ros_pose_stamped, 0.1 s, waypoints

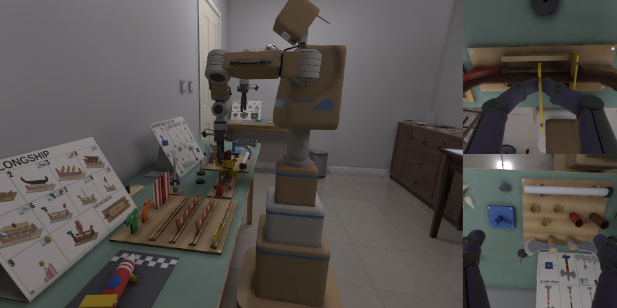R 307 -353 314, 0 0 -100, 0 100 0, 126, tips 0 -74 146, 0 74 147. L 349 98 106, -2 4 -100, 2 -100 -4, 0, tips 0 7 145, 0 -6 146. Base. Camera 113 1166 423, 17 -95 -25, -98 -18 2
right_pose: {position: {x: 0.3071, y: -0.3528, z: 0.3135}, orientation: {x: 0.001, y: 1.000, z: 0.000, w: 0.001}}
right_gripper: {position: 0.1261}
right_thumb: {thumb_x: 0.0000, thumb_y: -0.0744, thumb_z: 0.1461}
right_index: {index_x: 0.0000, index_y: 0.0737, index_z: 0.1467}
left_pose: {position: {x: 0.3486, y: 0.0983, z: 0.1065}, orientation: {x: -1.000, y: -0.008, z: 0.009, w: 0.020}}
left_gripper: {position: 0.0000}
left_thumb: {thumb_x: 0.0000, thumb_y: 0.0074, thumb_z: 0.1449}
left_index: {index_x: 0.0000, index_y: -0.0058, index_z: 0.1457}
base: {forward: 0.0000, left: 0.0000, turn_left: 0.000}

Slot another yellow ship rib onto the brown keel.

right_pose: {position: {x: 0.3071, y: -0.3522, z: 0.3137}, orientation: {x: 0.000, y: 1.000, z: 0.000, w: -0.001}}
right_index: {index_x: 0.0000, index_y: 0.0736, index_z: 0.1468}
left_pose: {position: {x: 0.3483, y: 0.0987, z: 0.0872}, orientation: {x: -1.000, y: -0.009, z: 0.006, w: 0.018}}
left_gripper: {position: 0.0009}
left_thumb: {thumb_x: 0.0000, thumb_y: -0.0109, thumb_z: 0.1343}
left_index: {index_x: 0.0000, index_y: 0.0228, index_z: 0.1282}
base: {forward: 0.0003, left: -0.0006, turn_left: -0.001}
